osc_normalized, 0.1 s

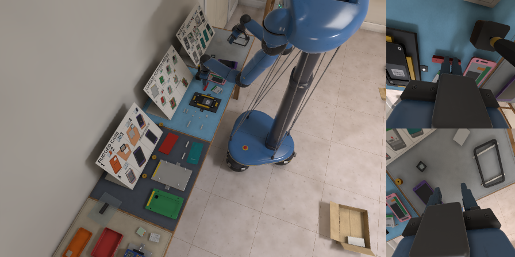R 399 -331 144, 34 -13 -93, -33 -95 1, 50. L 483 41 33, 0 0 -100, 0 -100 0, 9. Base. Camera 32 1256 1518, 22 -47 -85, -93 -37 -4

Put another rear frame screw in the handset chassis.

[0.000, 0.000, 0.000, 0.000, 0.000, 0.000, -0.05, 0.001, 0.000, -0.010, 0.000, 0.000, 0.000, 0.80, 0.000, 0.000, 0.000]
